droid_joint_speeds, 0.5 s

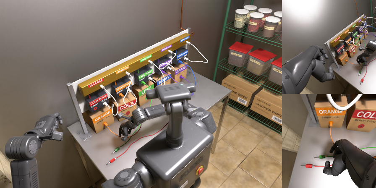R joints 59 28 -68 123 43 -87 114, 391 26 91, -13 59 -80, 90 -27 -35, 19, tips 17 23 107, 17 70 108, 6 44 74, -10 40 66, -21 40 59. L joints 68 81 -9 111 118 -81 12, 336 310 456, 21 -42 -88, -78 47 -41, 18, tips 17 -24 106, 17 -70 108, 6 -44 74, -10 -40 66, -21 -39 60. Torso joints 309. Base. Camera -333 405 1103, 61 -47 -64, -65 -76 -6

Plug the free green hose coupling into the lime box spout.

[0.12, -0.03, -0.18, 0.00, -0.08, 0.13, -0.56, 0.80, 0.000, 0.000, 0.000, 0.000, 0.000, 0.000, 0.000, 0.000, 0.000, 0.000, 0.000, 0.000, 0.000, 0.000, 0.000, 0.00, 0.00, 0.00, 0.00, 0.00, 0.00, 0.00, 0.81, 0.000, 0.000, 0.000, 0.000, 0.000, 0.000, 0.000, 0.000, 0.000, 0.000, 0.000, 0.000, 0.000, 0.000, 0.000, 0.000, 0.000, 0.000, 0.000]
